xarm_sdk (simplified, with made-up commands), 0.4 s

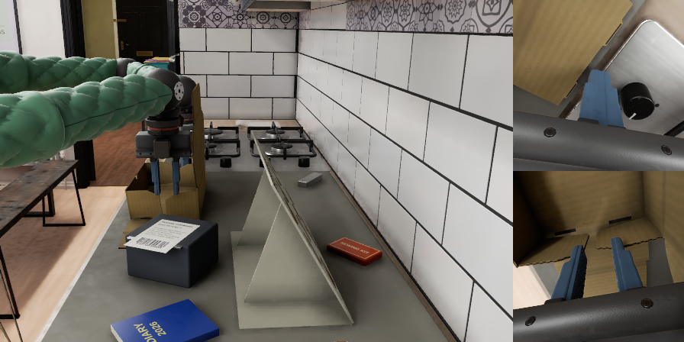R 688 -183 83, 2 0 -100, 100 0 2, 28. L 690 205 31, 0 -1 -100, -37 93 -1, 0. Base. Camera 826 -1185 414, 5 96 -28, 100 -5 1
right.set_servo_cartesian([688.3, -183.0, 82.7, 179.1, 0.2, 90.0])
right.set_gripper_position(217)
left.set_servo_cartesian([690.3, 205.2, 30.7, -179.7, 0.0, -158.0])
left.set_gripper_position(0)
base.move(0.0, 0.0, 0.0)

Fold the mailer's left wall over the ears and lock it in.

right.set_servo_cartesian([686.0, -182.3, 73.6, 180.3, 0.0, 90.2])
right.set_gripper_position(216)
left.set_servo_cartesian([691.3, 200.2, 21.5, -179.7, -0.1, -158.3])
left.set_gripper_position(2)
